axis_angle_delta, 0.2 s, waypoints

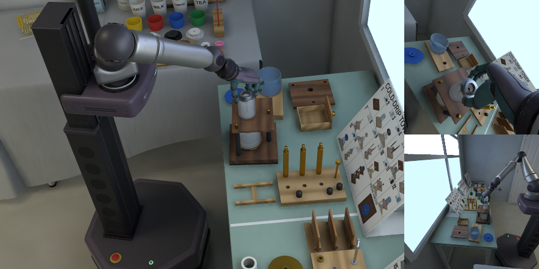R 472 53 249, 2 -3 -100, 77 64 0, 51, tips 15 12 125, 24 78 125, 6 79 125, -10 43 56, -22 42 51. Base. Camera 726 -1293 1490, -21 66 -72, 97 20 -10

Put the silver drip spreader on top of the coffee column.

position: 0.0 0.0 -0.1; gripper: 5.3; thumb: 0.0 -0.2 0.0; index: 0.0 0.2 0.0; middle: 0.0 0.2 0.0; ring: 0.0 0.0 0.0; little: 0.1 -0.1 0.1
